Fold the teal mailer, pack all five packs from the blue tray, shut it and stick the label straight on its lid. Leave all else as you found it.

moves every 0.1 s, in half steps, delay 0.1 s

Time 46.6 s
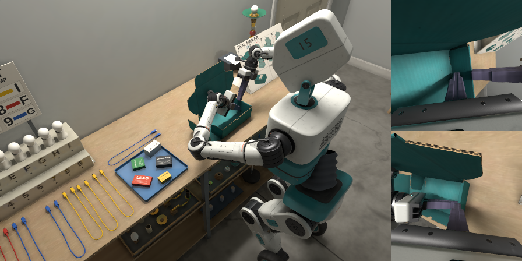C544 R547754577468589469563545564000e643704598 L547767574551568552549427548000e493730468

R490528485489500507500 L526466520
L524464518
R490530483505500493500 L524466518
R490530483515500484500 L524470516
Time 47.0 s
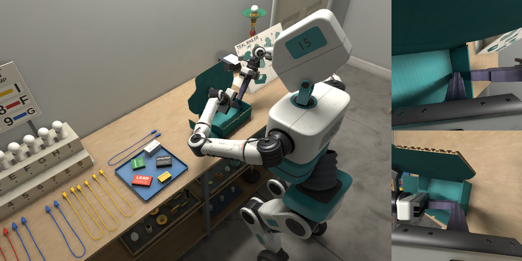C544 R547754577462585463560553560000e647706598 L548767575550571550550430551000e493728470

R490530483516500480500e454480501 L521478514e504508504
R490530483516498480500 L519482512e502508498
R492532483518498480500 L519490512e502510498
R494532484520498478500 L517500510
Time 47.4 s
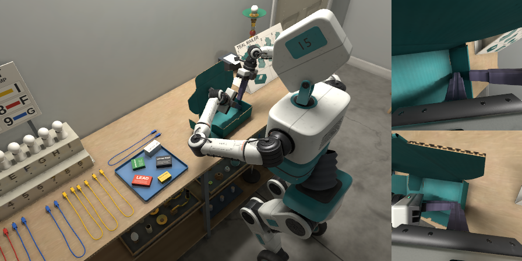C544 R547755577474594476566535566000e639700598 L548766575550570550549429550000e493728470

R495534486520498476500 L517508508
R495534486520498474500 L515516509
R497536486520500476500 L513522507
R497536488518500478500 L511528505
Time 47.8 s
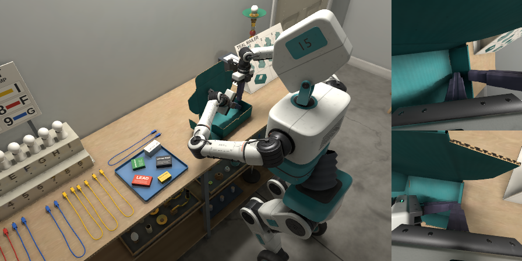C544 R547755577493600495571509570000e625694595 L548767575552568553548426548000e493730468

R497536488509500487500
L513526505
R497534488494498501500
hold
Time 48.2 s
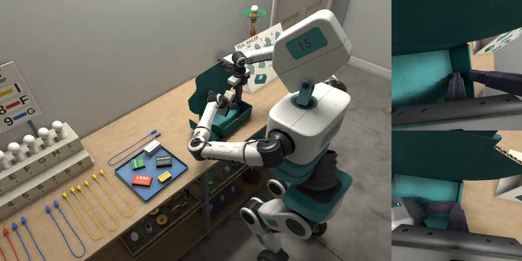C544 R547756577504600507571492570000e617691592 L548767575552566554547425546000e493731467

hold
hold
R502520496489498507500 L484498477
R504508502485496510500 L457476450
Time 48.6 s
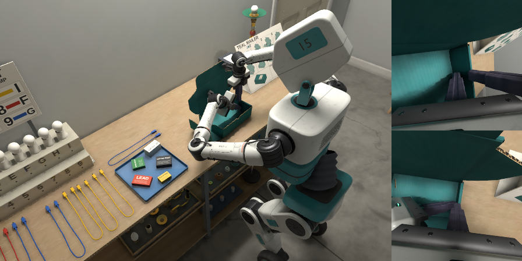C544 R547756577505600507571492570000e616691592 L548768575552566554547425546000e493732467

R506506503489498507500 L438446440494500505500
R502504502 L438436438489500509500
R493482491493500507500 L442434441485500514500
R484462479487500511500 L442434439483500516500
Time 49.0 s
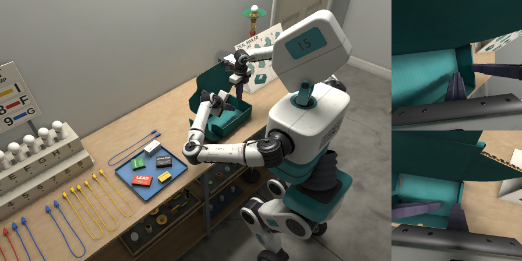C544 R547755577500600501570500572000e621692593 L537759563550570551550429550000e487725457

R475470468482500518500 L440434438483500516500
R468496459476500522500e519514508 L438440438485500514500
R463522455474500523500 L433456434487500509500
R463538455476500522500 L427470431491500507500
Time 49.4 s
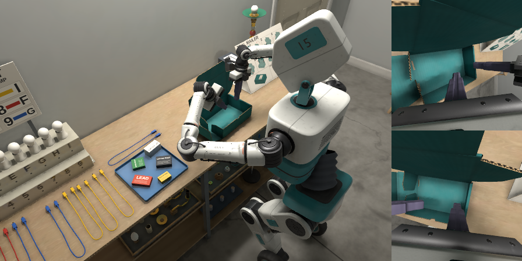C544 R542750571488599488569517571000e623693594 L524745550541580543557440557000e483713451

R461554456476500524500 L421480429493500507500
R464564457476500524500 L421484429495500507500
R470570465480500520500 L423488429494500505500e496484444
R478570476487500513500 L423494429e500490440
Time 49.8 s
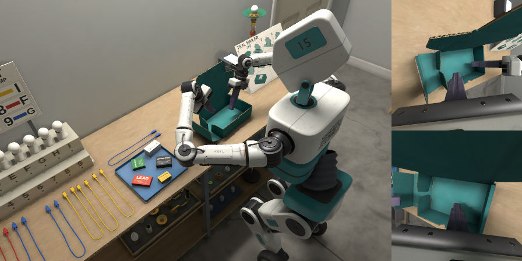C544 R534761561472591471564541565000e627704596 L508740535537584539559446560000e481710439

R486560485493500509500 L425506431503500494500e503508433
R493544493496500504500 L431524434513500487500e508522423
R498524498 L440548442517500484500e514528420
R498516498 L453564452518500482500
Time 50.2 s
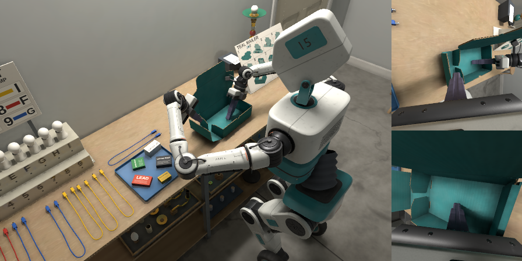C544 R531772558465587465560550562000e628712596 L492741520540581541557442559000e482711424

L469586471515500484500
L489596493509500491500
L518588520504500496500
L536566539502500498500
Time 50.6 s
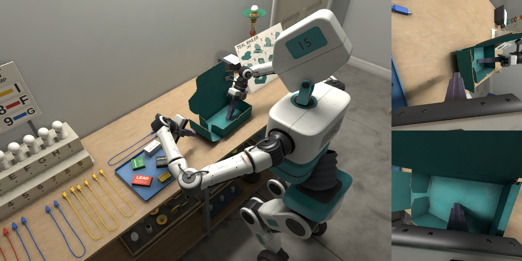C544 R531773558465587465560550562000e628712596 L485758514549572550550430551000e485718413

L536522539
L525482528
L520464522496500504500
L522462524491500509500
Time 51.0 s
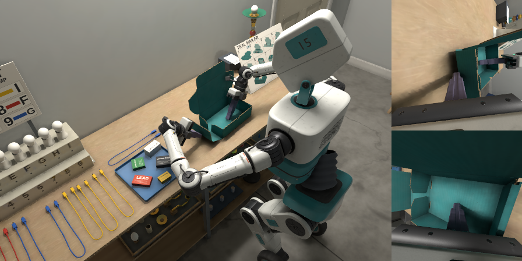C544 R531773558465587464560550562000e628712596 L492763521550571551549429550000e485721416

L529466531487500511500
L532472535487500511500
L534480537487500511500
L532486535487500513500
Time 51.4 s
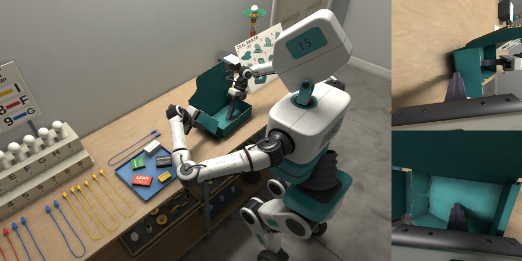C544 R531773558465587465560550562000e628712596 L498756527544578545555438556000e482718424

L527492531487500513500
L522498524487500513500
L516508519485500514500e498480544
L509518511481500516500e501478548
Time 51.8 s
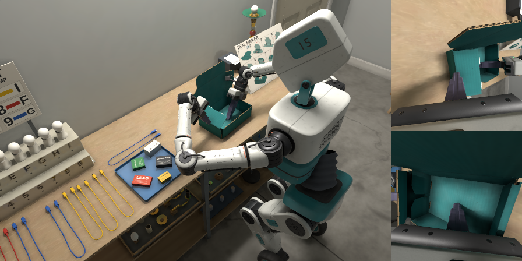C544 R531773558465587465560550562000e628712596 L504753533535586537560450562000e481714436

L507524509478500520500e504480556
L505530508476500522500e506480560
L505536506474500521500
L503538506476500520500
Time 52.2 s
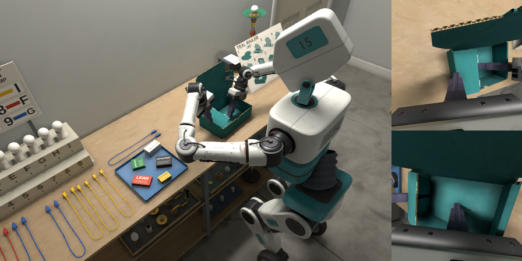C544 R531773558465587465560550562000e628712596 L506754535522595524566468568000e482708447

R500516498498500498500 L500540502481500516500
L498540500489500509500
hold
hold
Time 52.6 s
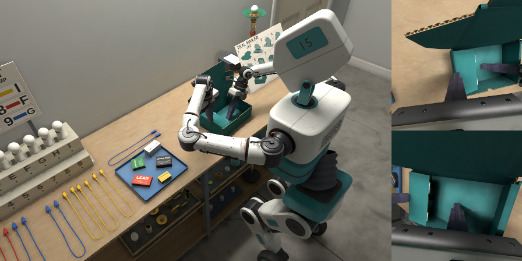C544 R531773558464586464560551562000e628713596 L507754536510599512569484571000e484704456

hold
L491540495494500505500
L489540493491502507500
L489540493
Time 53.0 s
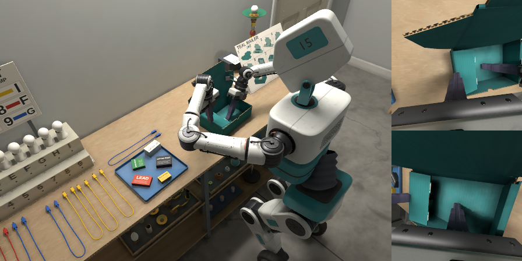C544 R531773558464586464560551562000e628713596 L507754535509599511569486571000e484703457

L489540495
hold
hold
hold
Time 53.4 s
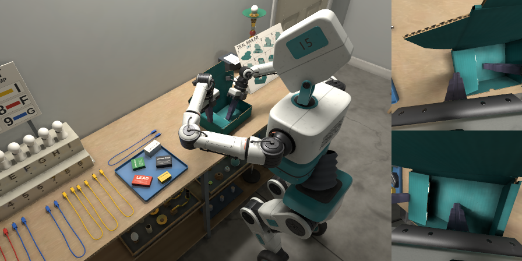C544 R531772558464586464560551562000e628713596 L506754535508599509570488570000e484703458

R498476498494500503500
R496436496489500507500
R487410493487500511500
R480414484485500514500
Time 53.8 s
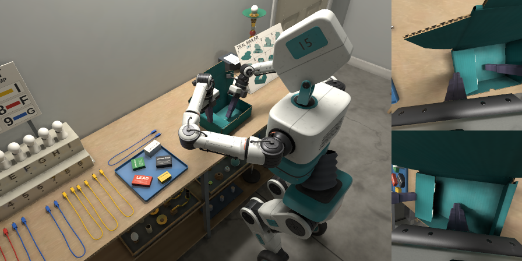C544 R531766557461584461558555560000e630712597 L506754535508599509570488570000e484703458

R465430467483500516500
R449452455483500516500e478498496
R445490449483500514500
R449524455485500514500 L492540497498500500500
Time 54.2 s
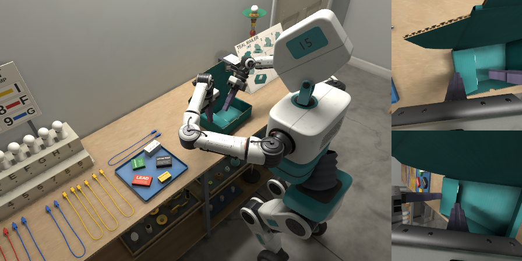C544 R524750550452574452552567553000e629710597 L506754535508599509570488570000e484703458

R467550473489500509500 L494538499502500498500
R483560490 L494536499505500493500
R487562493 L494536499513500487500
R485556487 L494536499518500480500
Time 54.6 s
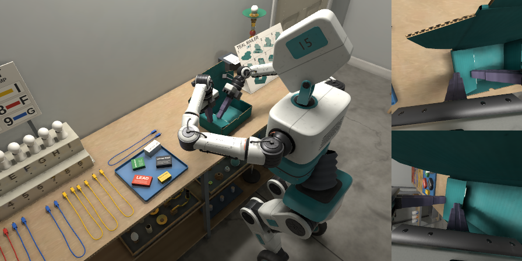C544 R517758543448567447547574548000e625718595 L506754535511599511570484570000e483704456

R480546484 L494536499522498478500
R480534484 L496534500524498476500
R478522482 L498532502518500480500
R476514478 L498532504511500487500
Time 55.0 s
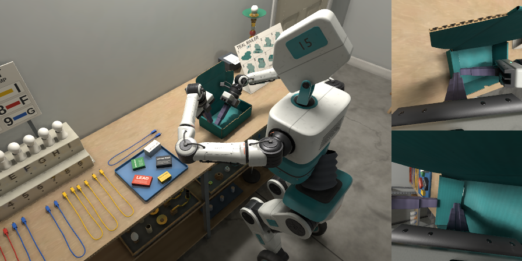C544 R513768540448567447547575547000e621722593 L506754535528592528565460565000e481711444

R476502478 L501532506
R478490480 L503530508500498500500
R473480474 L507532509500498498500
R473474473 L509532511
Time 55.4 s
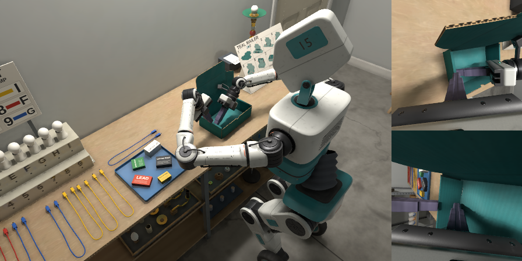C544 R510769537449568448548573548000e617722592 L507754536533588534562453562000e481713440

R477474474 L511532511500500498500
R480470476 L511532513498500500500
R482472478 L513532513491500509500
R484476477 L513534511480500518500
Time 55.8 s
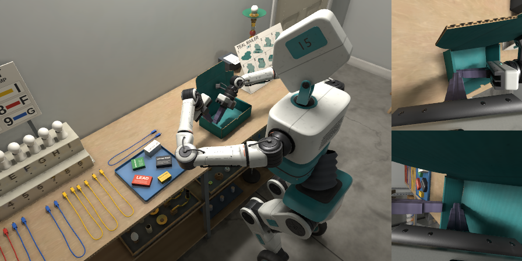C544 R509767536450571450550571550000e614720591 L506754536533588534562453563000e481713441

R484484479 L513534509476500522500
R486492479 L511534509476500522500
R486500481 L511536507474502523500
R488508483 L511538507474502523500
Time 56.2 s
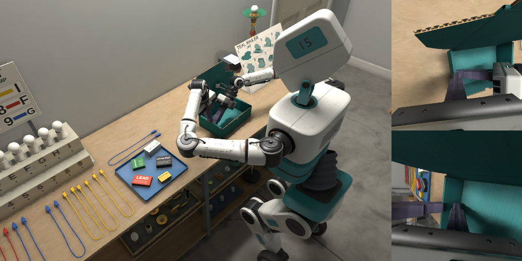C544 R509767536450570449550572549000e615720591 L506755536516597517568476569000e483707453

R490514485 L509538505476502522500
R490518485 L509538505478500518500
R490518485 L508538503487500509500
hold
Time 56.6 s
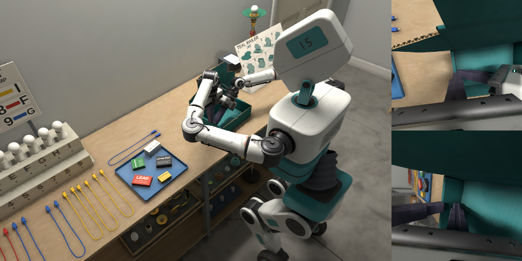C544 R509768536448567448547574548000e616722591 L506755536496600498570504572000e488700467

hold
L508536503501502494500
hold
hold
R519496514e519486510 L500496496501500494500e497490488
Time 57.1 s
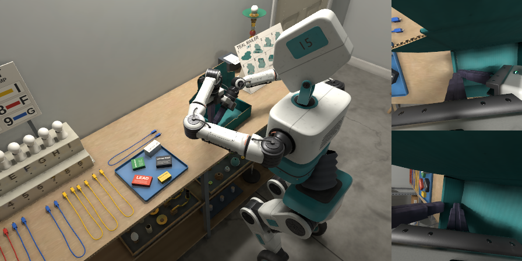C544 R509768536447566447547575547000e616723591 L506755536493600496570508571000e488700469

R546472542504500496500 L486460483504498496500e493454475
R562442560511500491500 L458446458506490499500e480458440
R564430558517500484500 L437460436506486503500e474476420
R558432555522500476500 L422486425504484504500
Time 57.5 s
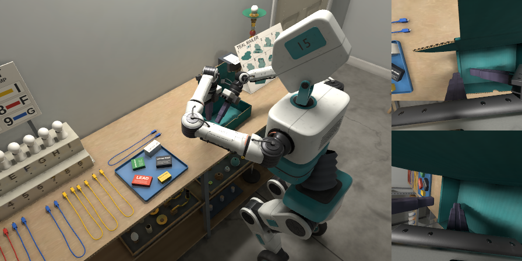C544 R517762543449570450549572550000e624717595 L502748532494600497568506573000e487694462

R557432551526500473500 L420498425505484506500
R559432550526500473500 L422498425505484506500
R562436556524500474500 L422498423505484506500
R567446566520500478500 L422500423505484506500
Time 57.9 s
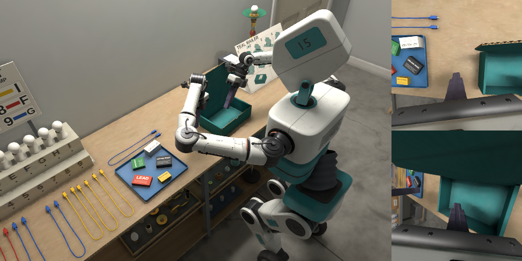C544 R529747555462585463560552560000e627701596 L485746516491600500558505581000e482694443

R571454569516500482500 L420500423503484506510
R574462573513500487500 L420502425503484508508
R574468577511500487500e546474501 L420504425503484508518
R574470577511500489500 L422504423505484506500
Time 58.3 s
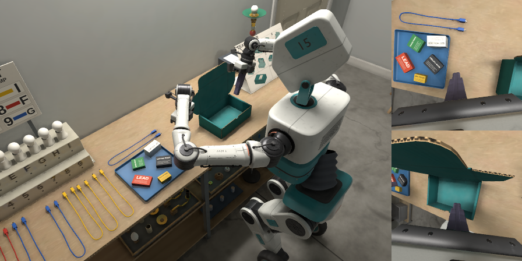C544 R544736569474593475566536566000e633693597 L468746499486599503547504588000e482696424

R574468575511500489500 L422506423505484506524
R574470575509500489500 L422508425503484508500
R574470575509500489500 L420508425503484508513
R572468575511500489500 L420508423505484508500
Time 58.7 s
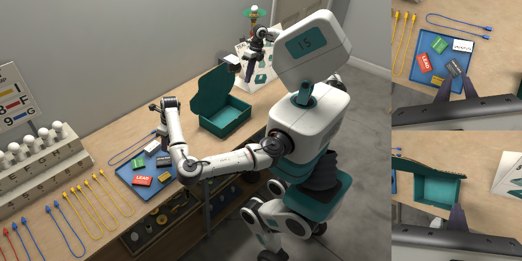C544 R560730586481596482568526568000e643689597 L451747483481598504537503593030e485699410

R567470570511500489500 L422508423505484508513
R543482544 L422510425505484508500
L425516429505484508506
L438540442503486506500
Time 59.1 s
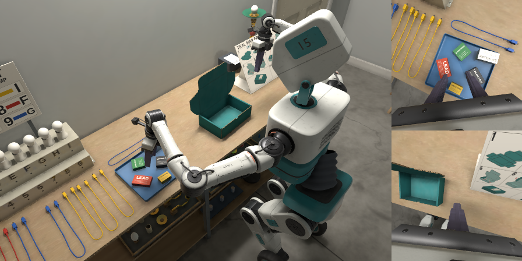C544 R573724599487598487570518569000e649688596 L434749466476597505525501597056e489701401

L456560458500490504500
L478546478
hold
hold
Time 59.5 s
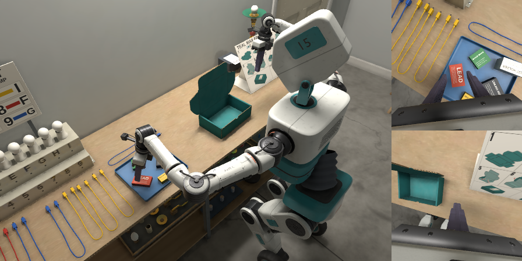C544 R573724599487598488570518569000e649688596 L424759457473596504518500598062e491704397

hold
L500532500e504500498
L500560500e504504496
L502564500502500500500e503508494
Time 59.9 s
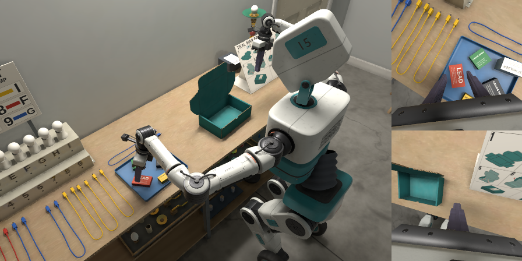C544 R573724599487598488570518569000e649688596 L424761457473596504518501598062e491704397

L502548502e500508496
L502526500
hold
L500500500
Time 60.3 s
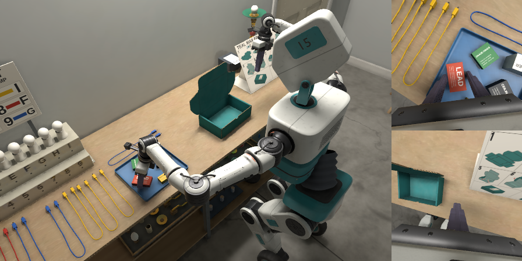C544 R573724599487598488570518569000e649688596 L424771457473596505518500598062e491705396

L500500500500500500477
hold
L500500500
hold
hold
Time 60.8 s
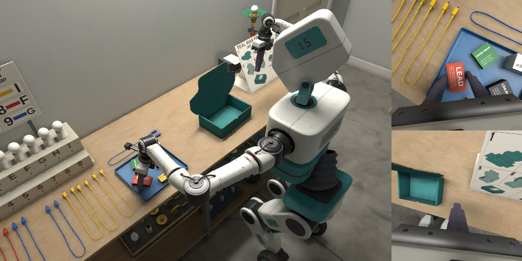C544 R573724599487598488570518569000e649688596 L424771457473596505518500598056e491705396

hold
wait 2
L500456500
L505412506
L524406524500504500500
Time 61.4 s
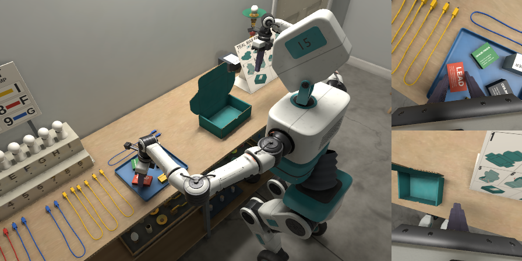C544 R573724599487598488570518569000e649688596 L424768457473596505518500598048e491705396

L545430546498508500500
L560456562498512500500
L569476572500514498500
L574488575500514498500e488488525
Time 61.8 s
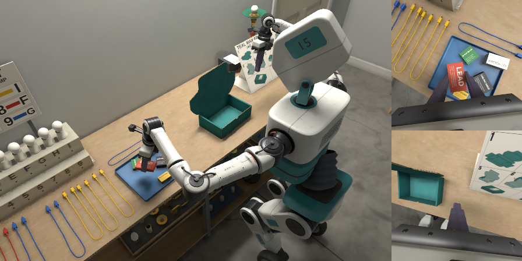C544 R573724599487598488570518569000e649688596 L433752465473596506523500597048e490702398

L574492577500514500500
L574492577500514500500
L574492575502514498500
L574492575502514498500
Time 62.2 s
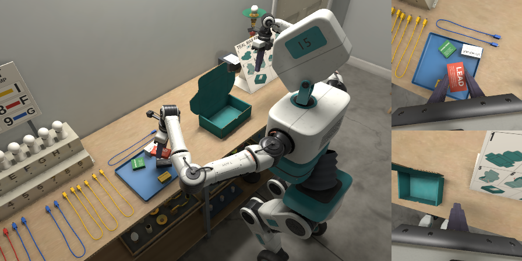C544 R573724599487598488570518569000e649688596 L449750482473596508533501594048e487700405

L574492575500514498500
L574494577500514500500
L572494577500514500500e486484566
L572496577500514498500e489484569
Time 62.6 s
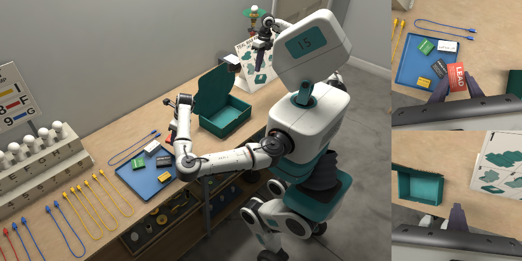C544 R573724599487598488570518569000e649688596 L465748499475596511543501590048e483699417

L572496579502514498500e493484573
Re500494498 L570500579502514500500
L570500579502514500500
L570500579500514500500
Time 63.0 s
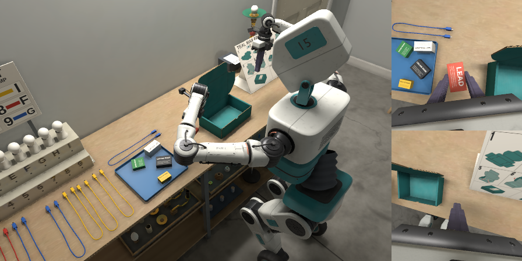C544 R573724599488598488570517569000e649687596 L481748516476596514552500586048e481695434

L570502579500514500500
L568502580502514500500
L568500580502514500500
L570500579502514500500
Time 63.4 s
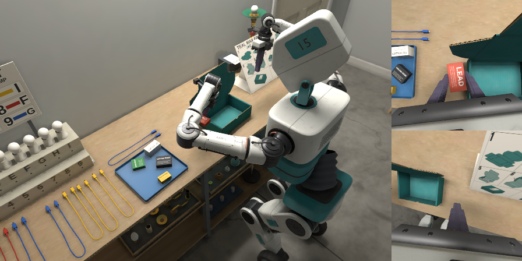C544 R573724599487598488570518569000e650687596 L496748533478596516560501580048e484694453

L570502579502514500500
L564506574502514500500
L554508563502512500500
L536506543502508500500
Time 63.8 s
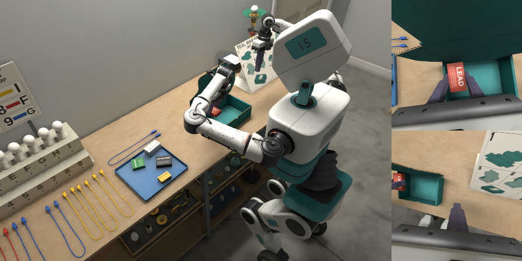C544 R573724599487598488570518569000e650687596 L511748550480596518568501573048e491693471

L518502522
R500500500 L507500507
hold
hold
